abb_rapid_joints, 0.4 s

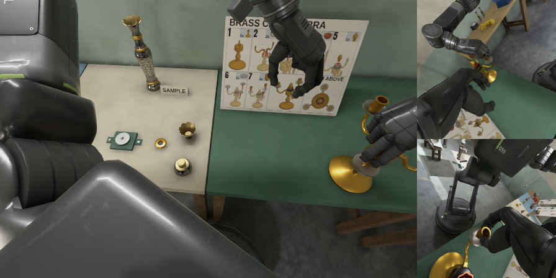R joints 91 34 -86 85 126 -98 -94, 412 -123 233, 0 0 -100, -86 51 0, 18, tips 13 30 124, 24 63 125, 7 63 126, -10 43 56, -22 42 51. L joints 123 43 -117 104 136 -51 -45, 426 99 293, 0 0 -100, -4 100 0, 36, tips 15 -21 124, 24 -73 126, 6 -72 125, -10 -40 66, -22 -39 59. Torso joints 294. Base. Head 35 57. Camera 69 41 609, 41 32 -85, 58 -82 -2
T_ROB_R: MoveAbsJ [91.5,33.6,-85.9,85.4,126.0,-97.5,-93.6], vmax, fine, tool0;
T_ROB_R: g_MoveTo 18.2;
T_ROB_R: Set_thumb [13.3,29.7,123.8];
T_ROB_R: Set_index [23.8,62.8,125.2];
T_ROB_R: Set_middle [6.8,63.1,125.6];
T_ROB_R: Set_ring [-9.9,42.9,56.0];
T_ROB_R: Set_little [-22.1,42.3,50.8];
T_ROB_L: MoveAbsJ [122.8,43.4,-117.0,104.1,135.7,-51.0,-45.1], vmax, fine, tool0;
T_ROB_L: g_MoveTo 35.9;
T_ROB_L: Set_thumb [15.3,-21.4,124.2];
T_ROB_L: Set_index [23.9,-72.6,125.6];
T_ROB_L: Set_middle [6.0,-72.1,125.1];
T_ROB_L: Set_ring [-9.9,-40.1,65.9];
T_ROB_L: Set_little [-21.7,-39.2,59.1];
Set_torso [293.6];
Set_base [0.0,0.0,0.0];
Set_head [35.3,56.6];

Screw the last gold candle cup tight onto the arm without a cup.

T_ROB_R: MoveAbsJ [90.2,34.1,-85.6,85.1,125.8,-96.8,-95.1], vmax, fine, tool0;
T_ROB_R: g_MoveTo 3.0;
T_ROB_R: Set_thumb [18.6,59.8,110.8];
T_ROB_R: Set_index [21.0,46.4,119.2];
T_ROB_R: Set_middle [5.6,46.3,117.6];
T_ROB_R: Set_ring [-10.1,42.7,55.9];
T_ROB_R: Set_little [-21.7,42.3,50.7];
T_ROB_L: g_MoveTo 36.0;
T_ROB_L: Set_thumb [15.1,-21.5,124.2];
T_ROB_L: Set_index [23.8,-72.7,125.6];
T_ROB_L: Set_middle [6.1,-71.7,125.2];
T_ROB_L: Set_ring [-10.0,-40.2,65.6];
T_ROB_L: Set_little [-21.5,-39.2,59.2];
Set_base [0.0,0.1,0.0];
